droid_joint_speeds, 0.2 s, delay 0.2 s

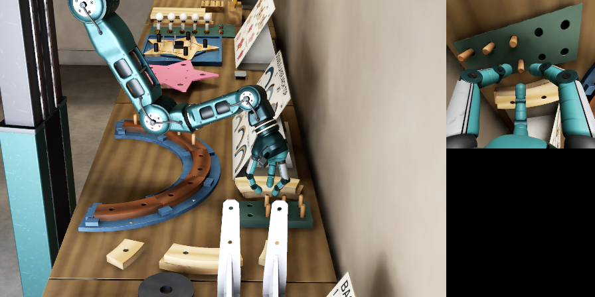R joints 7 24 92 -18 -80 -154, 552 -95 931, 0 0 -100, -80 60 0, 32, tips 0 -24 152, 21 12 152, -21 12 152. Torso joints 743. Base. Camera 635 -1575 1788, -12 88 -45, 99 15 2

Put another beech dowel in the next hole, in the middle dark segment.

[-0.01, -0.04, -0.19, -0.02, 0.22, 0.09, 0.84, 0.000, 0.010, 0.000, -0.010, -0.005, 0.000, 0.010, -0.005, 0.000, 0.000, 0.000, 0.000, 0.00]
